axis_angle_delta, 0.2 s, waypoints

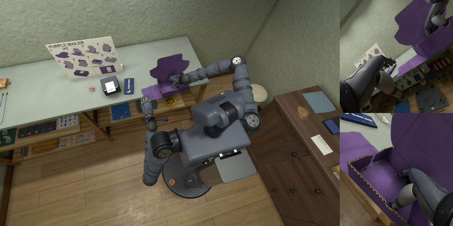R 570 11 816, 2 1 -100, 94 34 3, 94, tips 14 -8 124, 21 101 125, 4 102 126, -12 101 121, -28 101 104. L 453 234 828, 67 -2 -74, -74 2 -67, 96, tips 15 12 123, 21 -106 124, 4 -106 125, -13 -107 122, -28 -104 102. Base. Camera -113 254 1810, 42 -14 -90, -27 -96 2

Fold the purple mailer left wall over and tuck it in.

right position: -0.3 -0.2 -1.2; rotation: -0.26 0.96 0.10 0.9; gripper: 9.6; thumb: 0.2 -0.7 -0.2; index: 0.0 0.1 -0.1; middle: 0.0 0.3 -0.1; ring: -0.1 0.5 -0.1; little: 0.0 0.0 0.0
left position: -0.6 0.0 -1.8; rotation: -0.04 -1.00 0.08 6.4; thumb: 0.0 0.0 0.0; index: 0.0 0.0 0.0; middle: 0.0 0.0 0.0; ring: 0.0 0.0 0.0; little: 0.0 0.0 0.0
base: 0.0 0.0 0.0
